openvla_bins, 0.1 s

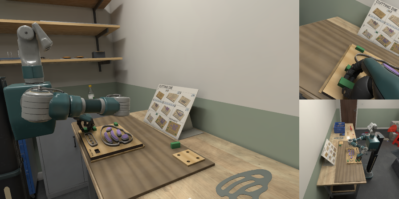R -386 179 1107, -7 91 42, 86 -16 49, 16, tips 15 30 125, 24 62 125, 6 61 125, -10 43 56, -22 42 51. Base. Camera 416, -5 -98 -19

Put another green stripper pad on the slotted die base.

128 128 128 128 128 128 52 128 127 128 128 129 128 128 129 128 128 128 128 128 128 128 128 128 128
